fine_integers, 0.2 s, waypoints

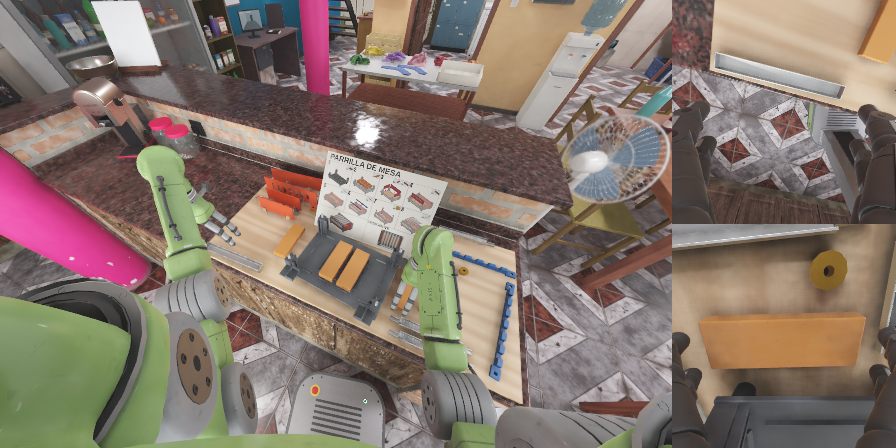R 445 -164 964, 0 0 -100, -95 32 0, 126, tips 18 -88 139, 18 87 139, -18 88 138, -18 -87 139. L 441 457 1114, 0 0 -100, 0 -100 0, 126, tips 18 74 147, 18 -74 147, -18 -74 147, -18 74 147. Base. Camera 108 14 1666, 62 11 -78, 17 -99 0
44469,-16444,96435,18334,-25490,-1,12610,1843,-8751,13857,1842,8708,13871,-1842,8775,13842,-1842,-8665,13865,44103,45718,111410,31414,-16,61,12610,1842,7401,14657,1842,-7408,14653,-1842,-7408,14653,-1842,7408,14653,0,0,0

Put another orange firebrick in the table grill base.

44510,-16433,94820,18394,-25465,15,12610,1843,-8705,13784,1842,8792,13825,-1842,8776,13858,-1842,-8718,13818,44117,45689,111422,31400,-16,-34,12610,1842,7401,14657,1842,-7409,14653,-1842,-7409,14653,-1842,7408,14653,-33,31,-1
